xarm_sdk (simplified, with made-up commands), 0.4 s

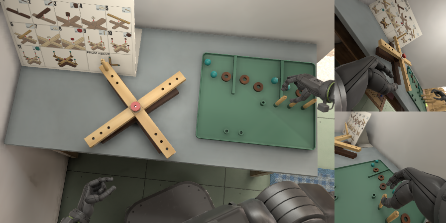R 317 -514 131, 0 41 -91, 100 0 0, 30, tips 12 18 104, 20 61 105, 5 60 105, -9 34 56, -18 32 50. L 286 109 107, 1 -100 1, -91 0 41, 8, tips 12 -25 105, 13 -54 106, 6 -37 62, -8 -33 55, -18 -33 50. Base. Camera 187 -37 1130, 23 -10 -97, -40 -92 0
right.set_servo_cartesian([316.9, -513.9, 131.2, 179.9, -24.2, 90.3])
right.set_gripper_position(320)
right.move_thumb(12.3, 17.8, 104.2)
right.move_index(19.5, 61.0, 105.2)
right.move_middle(5.4, 60.5, 105.5)
right.move_ring(-8.6, 33.5, 55.6)
right.move_little(-18.0, 32.5, 50.2)
left.set_servo_cartesian([286.5, 109.0, 107.4, 88.5, -65.8, 1.7])
left.set_gripper_position(82)
left.move_thumb(12.3, -24.9, 104.6)
left.move_index(12.6, -53.6, 105.8)
left.move_middle(5.6, -37.0, 62.3)
left.move_ring(-8.4, -33.4, 55.0)
left.move_little(-17.9, -32.6, 49.8)
base.move(0.0, 0.0, 0.0)

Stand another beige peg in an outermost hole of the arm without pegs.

right.set_servo_cartesian([316.7, -513.3, 88.2, 180.1, -23.8, 90.1])
right.move_middle(5.4, 60.5, 105.6)
right.move_ring(-8.6, 34.4, 54.9)
right.move_little(-17.8, 32.4, 50.2)
left.set_servo_cartesian([286.6, 109.0, 107.4, 88.5, -65.7, 1.7])
left.move_thumb(12.2, -24.9, 104.6)
left.move_index(12.1, -53.8, 105.8)
left.move_middle(5.6, -37.0, 61.8)
left.move_ring(-8.5, -33.4, 55.1)
left.move_little(-17.6, -32.6, 49.9)
